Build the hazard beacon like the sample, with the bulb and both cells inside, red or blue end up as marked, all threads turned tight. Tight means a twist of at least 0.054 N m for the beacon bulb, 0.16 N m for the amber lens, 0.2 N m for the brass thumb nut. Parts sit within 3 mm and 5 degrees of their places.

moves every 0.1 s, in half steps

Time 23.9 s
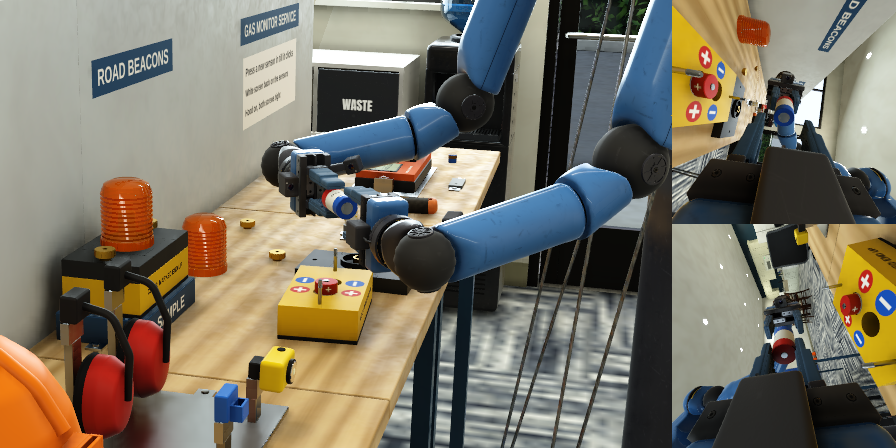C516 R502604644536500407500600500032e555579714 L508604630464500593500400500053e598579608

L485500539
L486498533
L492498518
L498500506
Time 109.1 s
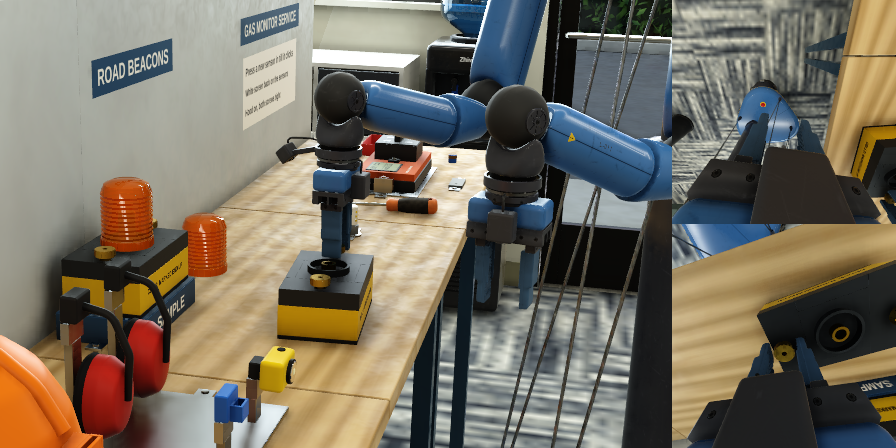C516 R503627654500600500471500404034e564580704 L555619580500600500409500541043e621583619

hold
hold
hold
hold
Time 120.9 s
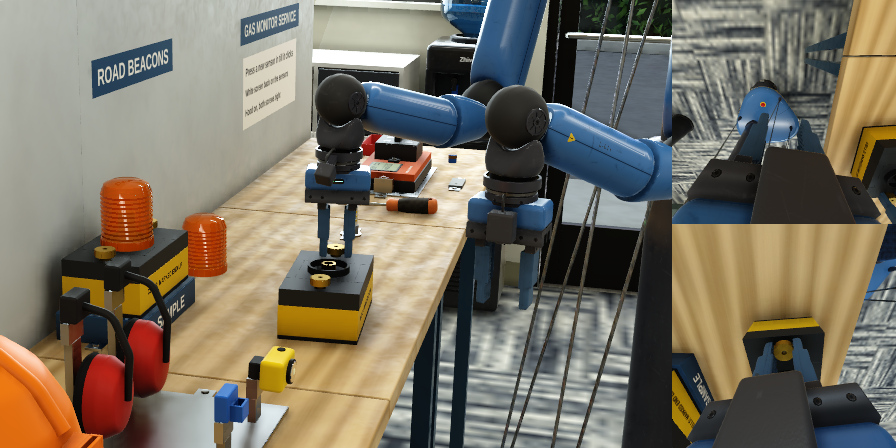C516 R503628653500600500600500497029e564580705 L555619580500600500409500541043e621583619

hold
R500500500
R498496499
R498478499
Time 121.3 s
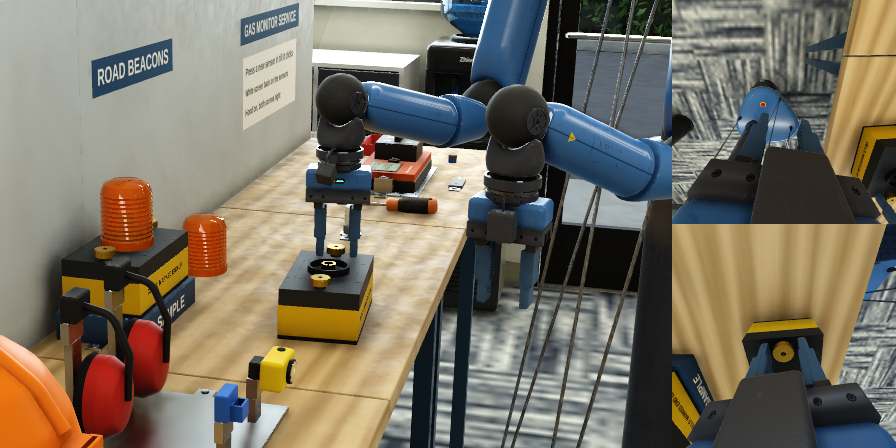C516 R503628654500600500600500497039e564580705 L555619580500600500409500541043e621583619

R499460502
R502456512500494500500
R503462528500482500500
R506480557500466500500
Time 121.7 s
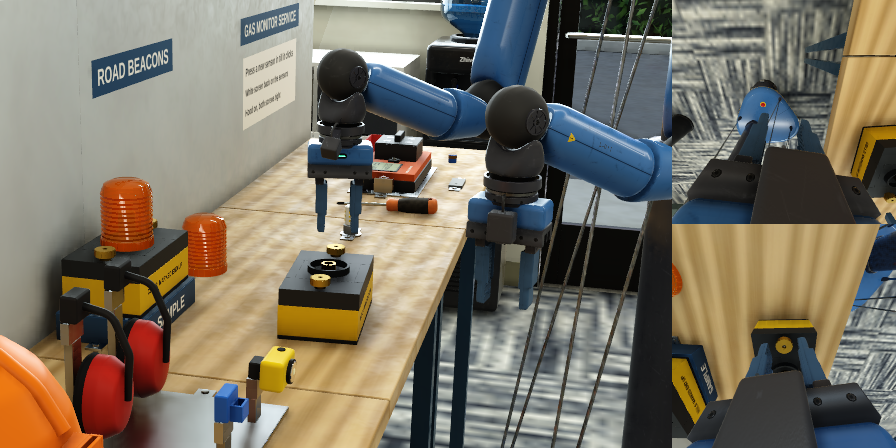C516 R504619658500600499600500507039e564580705 L555619580500600500409500541043e621583619

R508500582500452500503
R508510602502440501500
R507512614502430501500
R509512620501428498500
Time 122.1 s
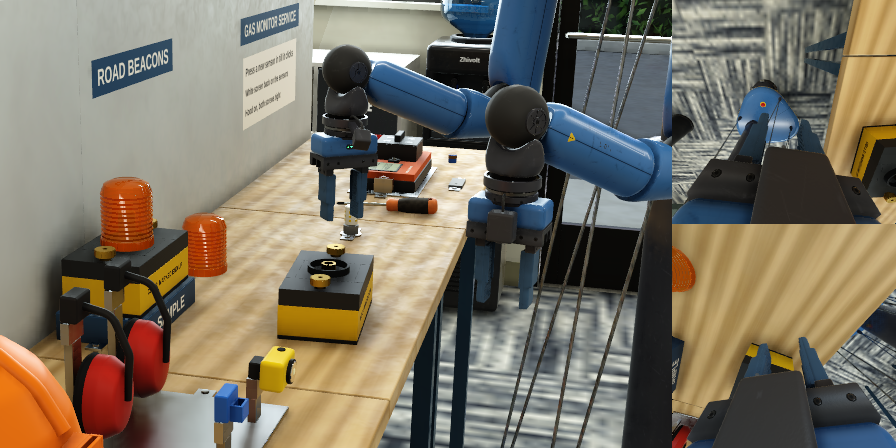C516 R505621681500600499586500552042e573582715 L555619580500600500409500541043e621583619

R510512618501428498500
R508514617502426501500
R509514620502426501500
R508512621502428501500
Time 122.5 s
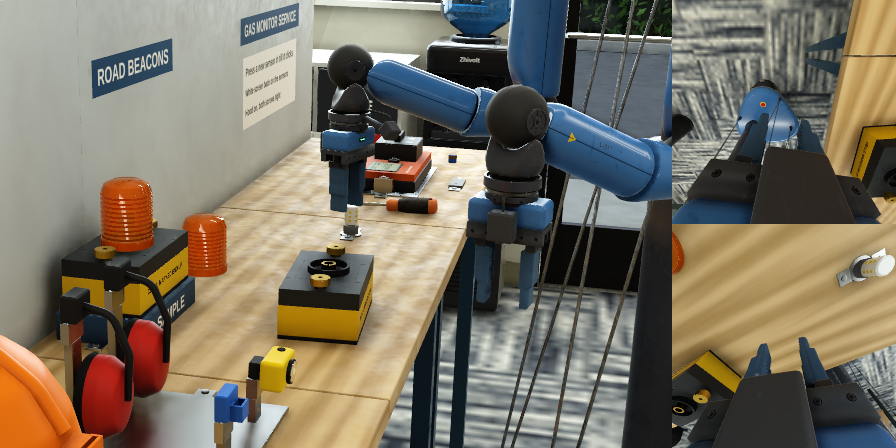C516 R507623704500600499551501586042e583583720 L555619580500600500409500541043e621583619

R507512621502428501500
R507512619502428501500
R508512617502428501500
R507512605502436501500
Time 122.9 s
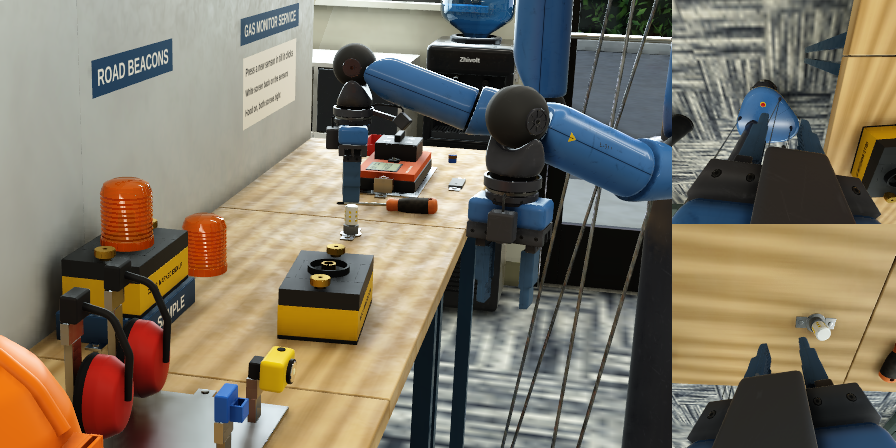C516 R510626733500600499493502600042e587583718 L555619580500600500409500541043e621583619

R505510589504446502500
R504506565504462500500
R502504540503476499500
R500502520502488501500
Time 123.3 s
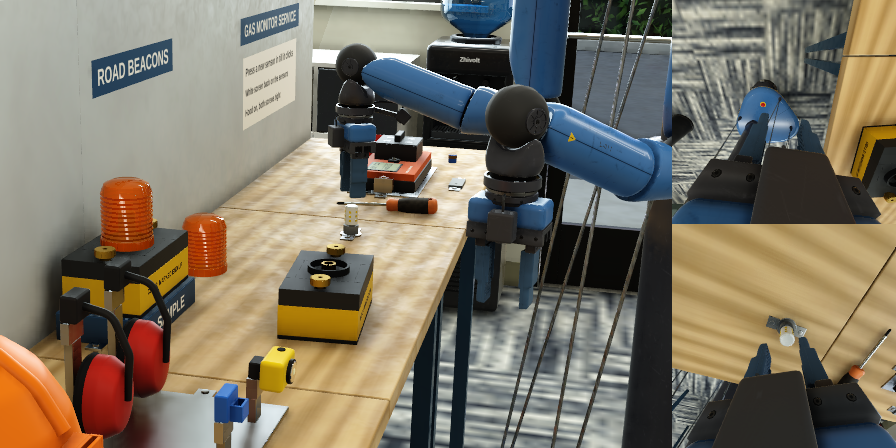C516 R510627745500600499468500595042e584583718 L555619580500600500409500541043e621583619

R499500506502496501500
hold
hold
R498514499
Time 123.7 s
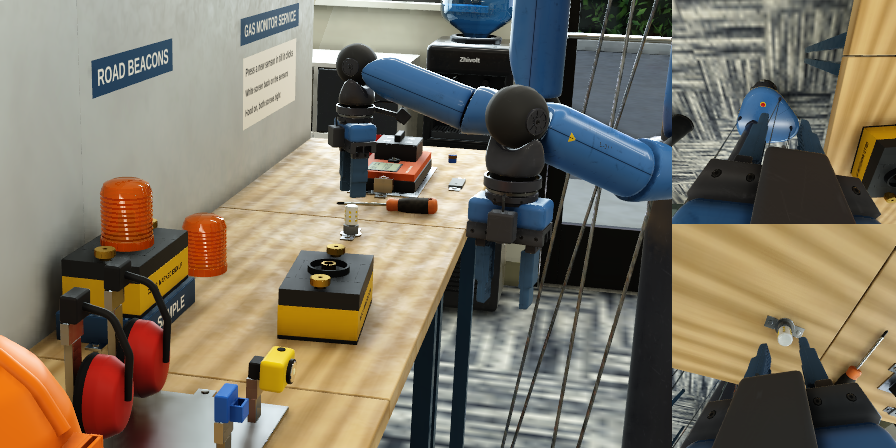C516 R510628746500600500467500594042e584583718 L555619580500600500409500541043e621583619

R497530501
R499538502
R499540502
R500536500
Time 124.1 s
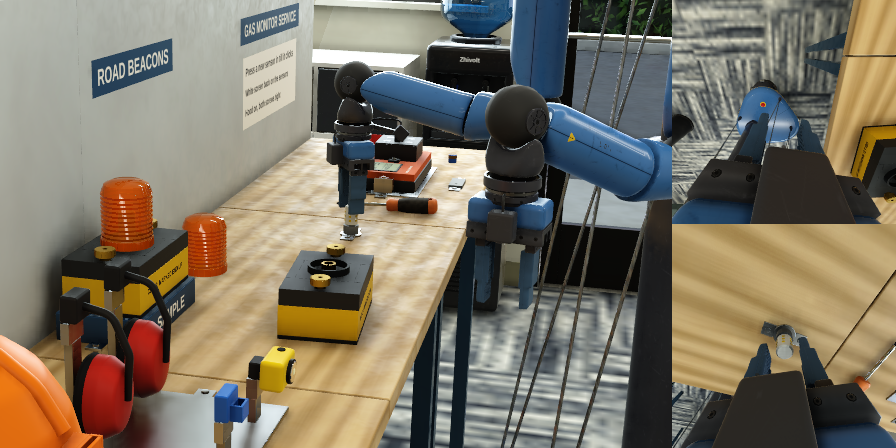C516 R510636746500600500467500594042e585583718 L555619580500600500409500541043e621583619

R500526500
R500514500
hold
hold
R500498500500500500496
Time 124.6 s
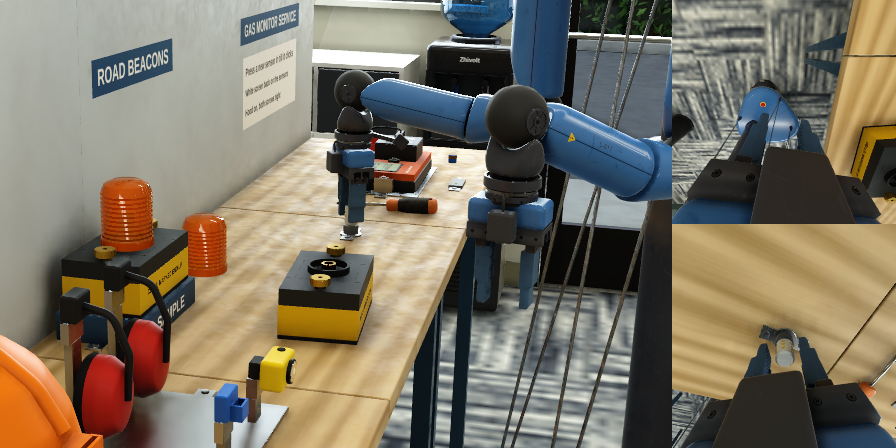C516 R510639746500600500467500594042e585583718 L555619580500600500409500541043e621583619

hold
hold
R500500500500500500496
R500500500500500500496
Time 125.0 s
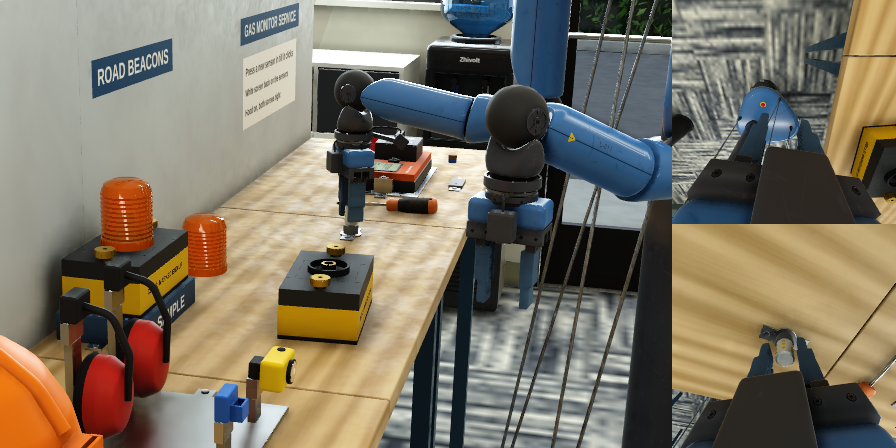C516 R510639746500600500467500594033e585583718 L555619580500600500409500541043e621583619

R500500500500500500496
R500498500500500500496
R500498500500500500496
R500500500500500500496
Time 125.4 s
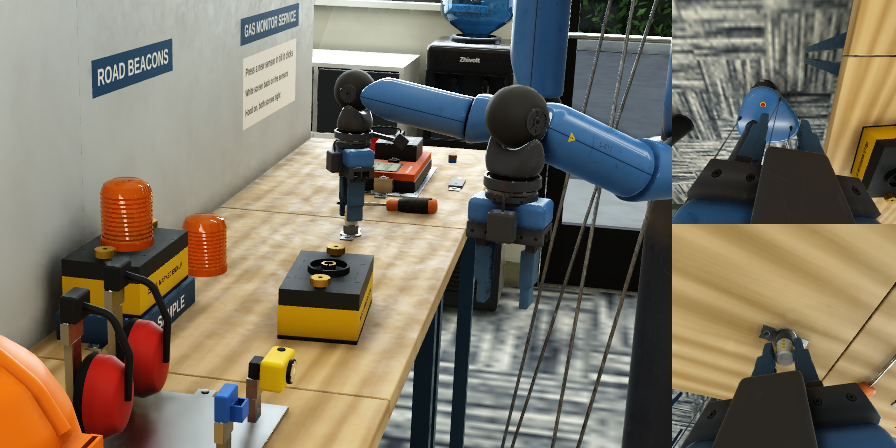C516 R510639746500600500467500594025e585583718 L555619580500600500409500541043e621583619

R500500500500500500496
R500500500500500500496
R500500500500500500496
hold
R500500500500500500496
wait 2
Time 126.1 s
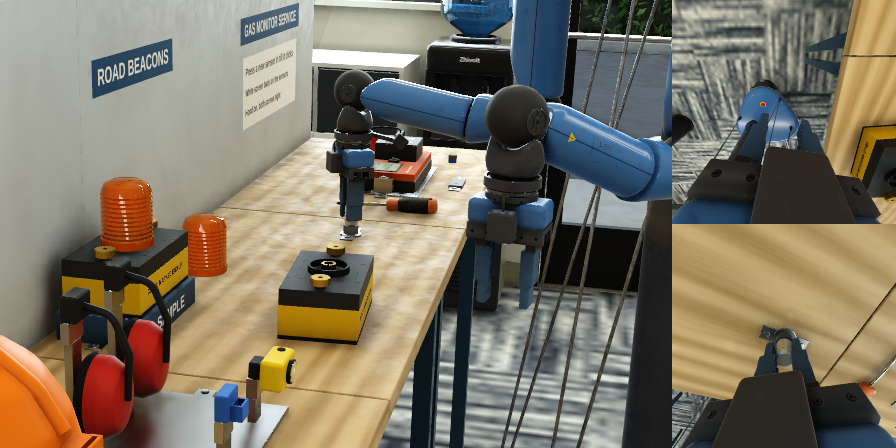C516 R510639746500600500467500594023e585583718 L555619580500600500409500541043e621583619

R500480500
R501458498500498500500
R500450489500492500500
R499452478500480500500
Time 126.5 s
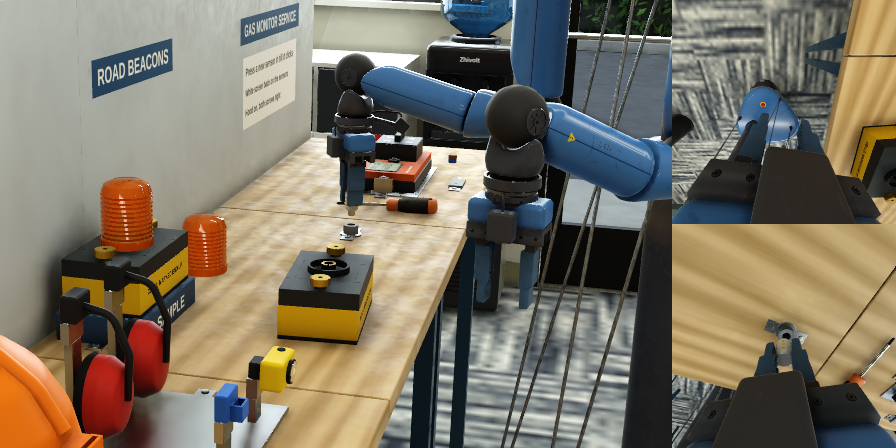C516 R510630744500600500462499593023e585583718 L555619580500600500409500541043e621583619

R496466455498460499500
R494478432498440499500
R492482414500424500500
R490480402500414500500
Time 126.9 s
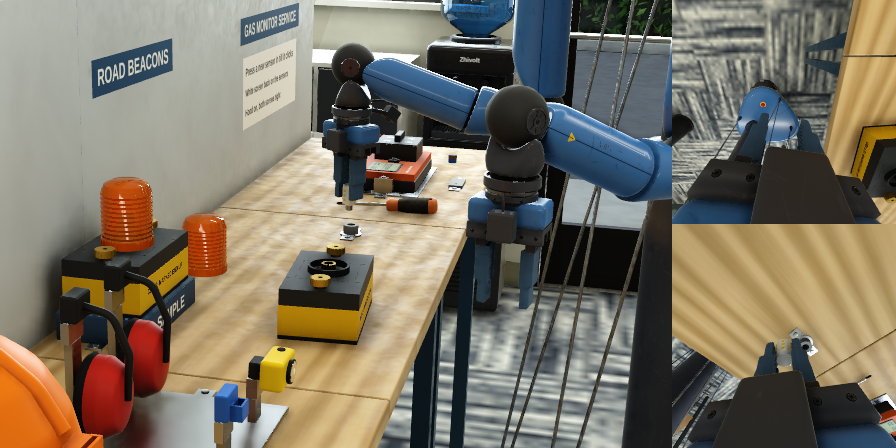C516 R508625728500600501423500564023e586583718 L555619580500600500409500541043e621583619

R493480397498410499500
R493478397498408499500
R490478398498408499500
R491478396498408499500
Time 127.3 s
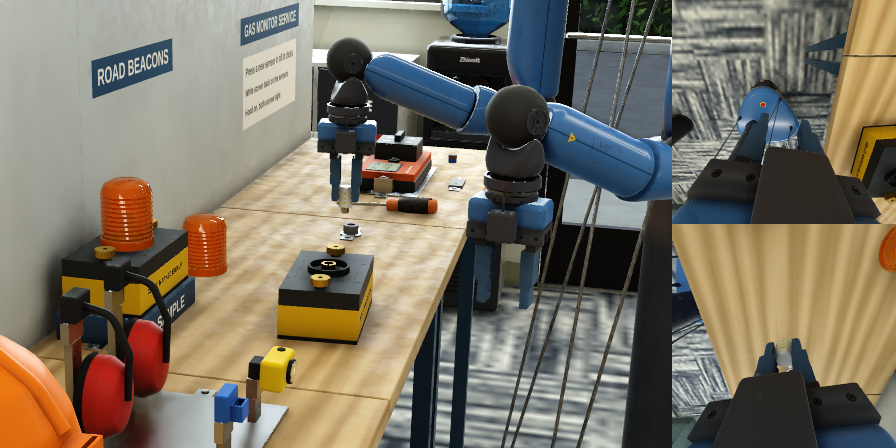C516 R506620705500600501400500498023e583583719 L555619580500600500409500541043e621583619

R491480396497408501500
R491480396498408504500
R489478395498410506500
R489478395497408507500
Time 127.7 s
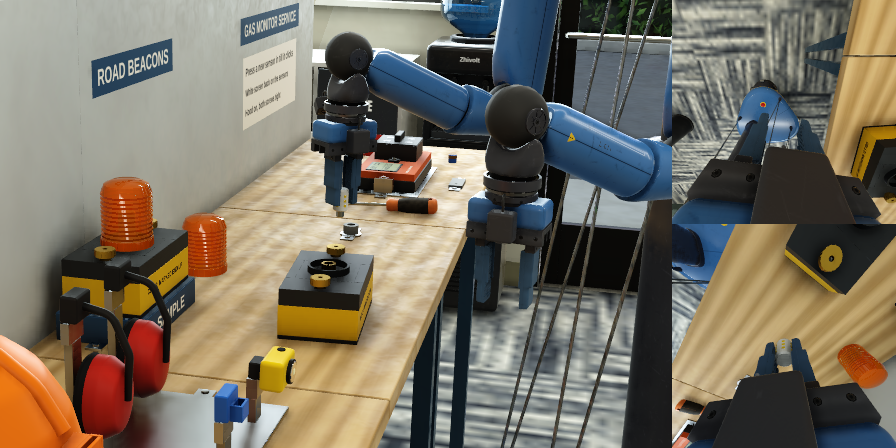C516 R505616685498600500419498441023e575582716 L555619580500600500409500541043e621583619

R489478395498408506500
R489478395498408506500
R488478397500410504500
R488480397500410504500
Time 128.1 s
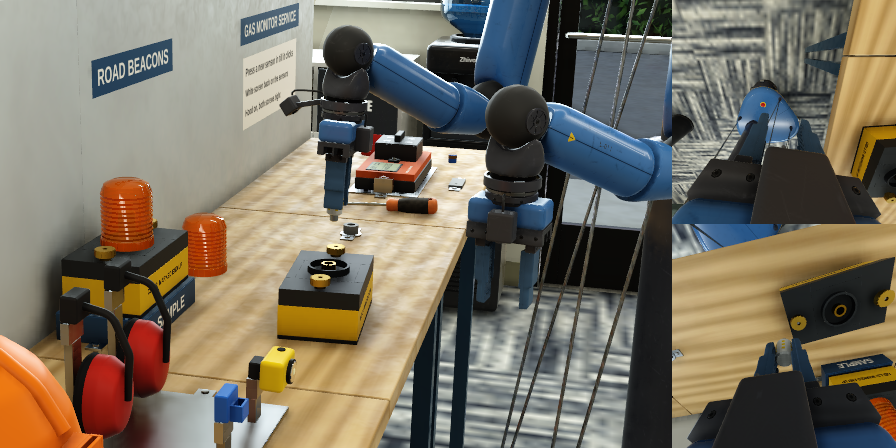C516 R502611659495600497486496401023e566581708 L555619580500600500409500541043e621583619

R490480398501410503500
R492478403503414503500
R495480417504428502500
R496490435503442499500
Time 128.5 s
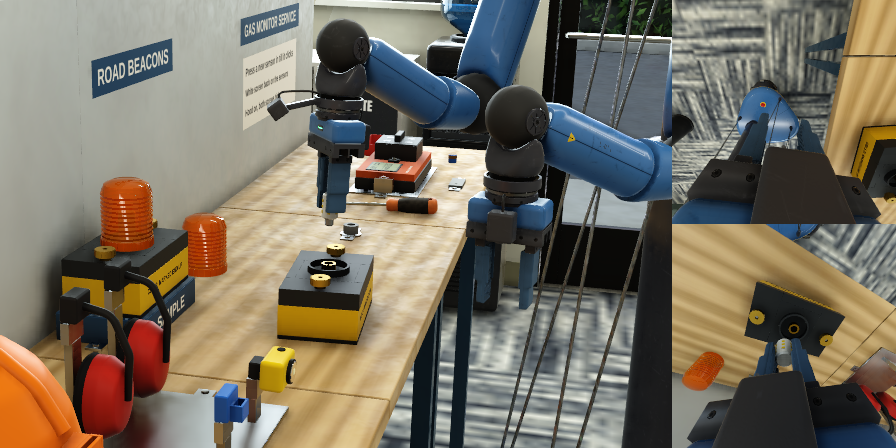C516 R501607639496600497544499410023e557576695 L555619580500600500409500541043e621583619

R497514462504462495500
R501534483507482494500
R502538496504494495500
R500532500
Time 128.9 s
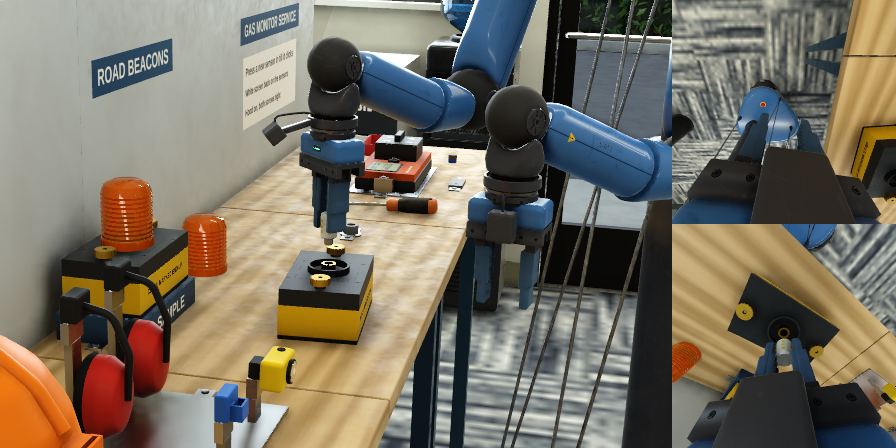C516 R500614635500600500556500417023e554574691 L555619580500600500409500541043e621583619

R500518500
hold
R502500501
hold
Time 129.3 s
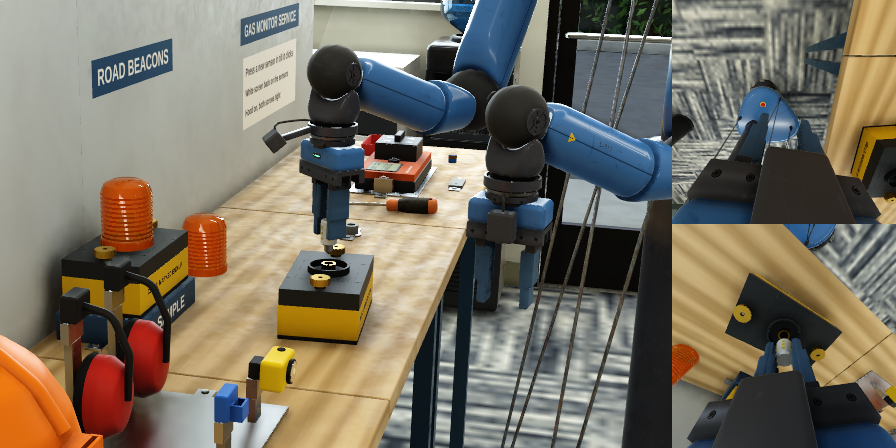C516 R500615635500600500556500417023e555574691 L555619580500600500409500541043e621583619

hold
R499510502
R501522503
R502522501
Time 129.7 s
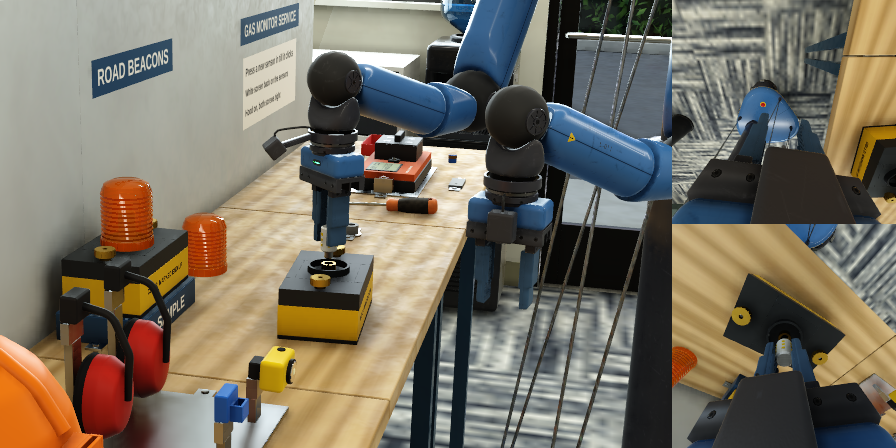C516 R501618636500600500556500417023e555574692 L555619580500600500409500541043e621583619

R502514501
R500512500
R500510500
R500506500
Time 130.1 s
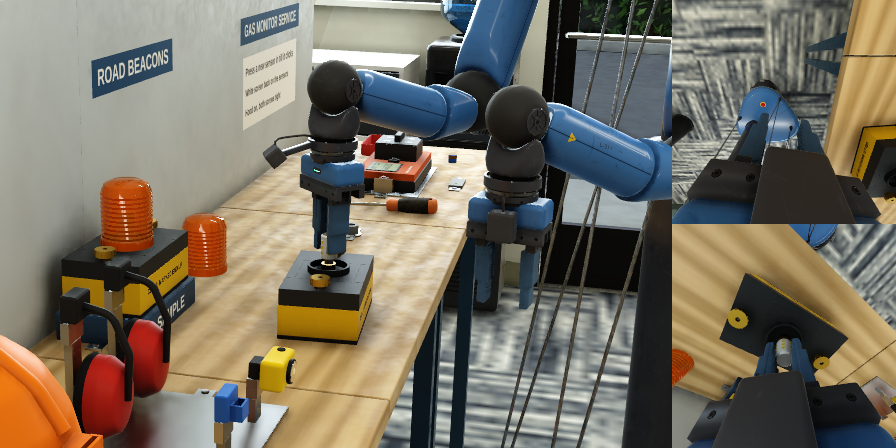C516 R501621635500600500556500417023e556575692 L555619580500600500409500541043e621583619

hold
hold
R500502500500546500500
R500504500500592500500
R500504500500608500500
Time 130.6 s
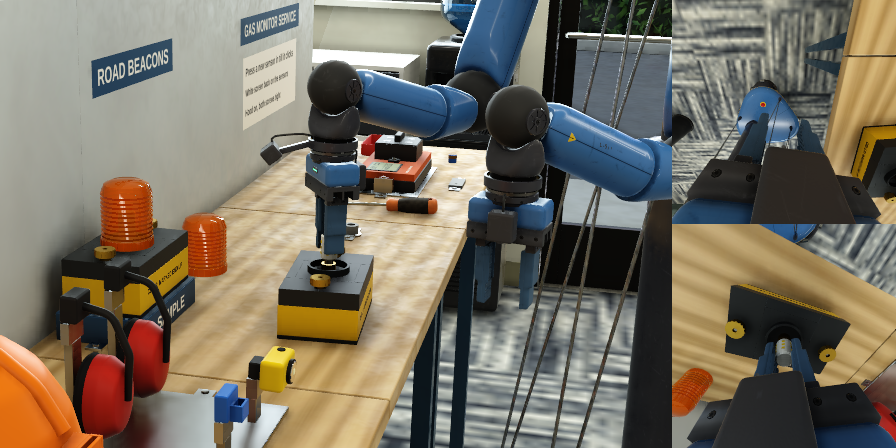C516 R501621635500600500525500403023e556575692 L555619580500600500409500541043e621583619

R500504500500610500500
R500504500500610500500
R500504500500610500500
R500504500500610500500
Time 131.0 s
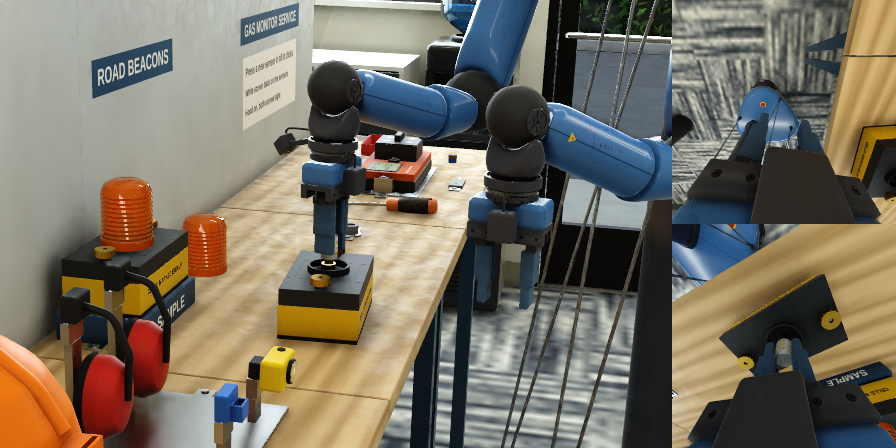C516 R501621635500600500445500416023e555575692 L555619580500600500409500541043e621583619

R500504500500610500500
R499504502500610500500
R499504502500610500500
R499504502500610500500
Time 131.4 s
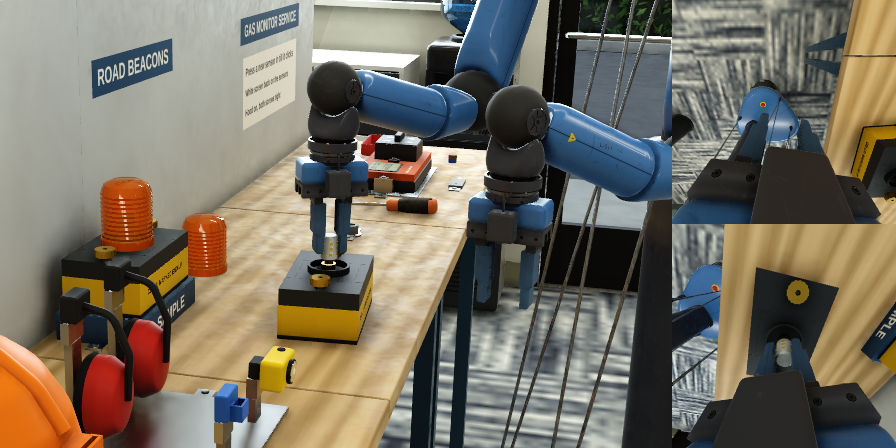C516 R501621635500600500403500474023e555574692 L555619580500600500409500541043e621583619

R499504502500612500500
R499504502500612500500
R499504502500610500500
R501504503500610500500
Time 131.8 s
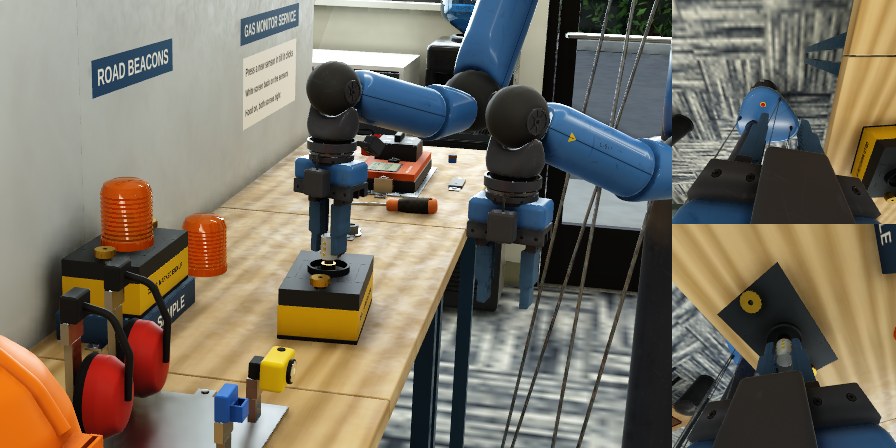C516 R500621635500600500416500554023e555574692 L555619580500600500409500541043e621583619

R501504503500610500500
R501504503500610500500
R501504503500612500500
R501504503500612500500
